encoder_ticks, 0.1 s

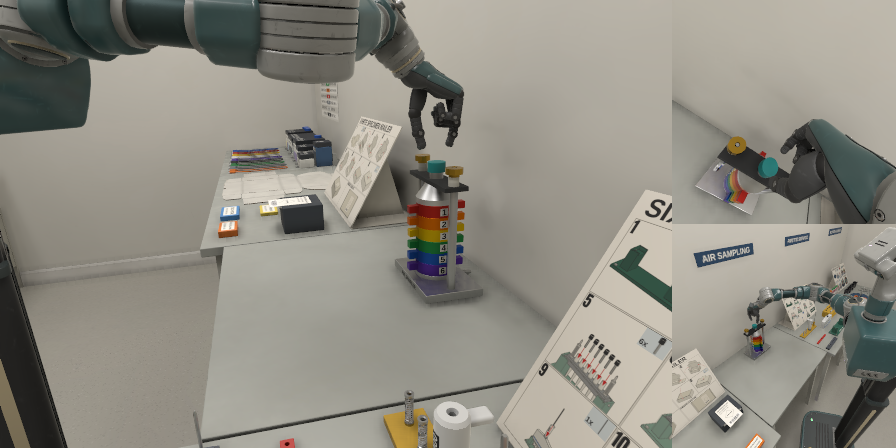R joints 72 60 -69 100 48 -80 66, 607 -305 277, 1 0 -100, 90 -44 0, 22, tips 15 20 125, 16 73 126, 7 43 72, -10 40 63, -21 39 57. Torso joints 751. Base. Camera -12 -833 388, 56 77 -31, 80 -60 -5
2866,2730,1261,3191,2595,1134,2796,22,15,20,125,16,73,126,7,43,72,-10,40,63,-21,39,57,751,0,0,2048

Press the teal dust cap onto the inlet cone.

2880,2762,1282,3300,2617,1060,2839,48,15,4,124,15,90,125,7,43,73,-10,40,64,-21,39,58,752,0,0,2048
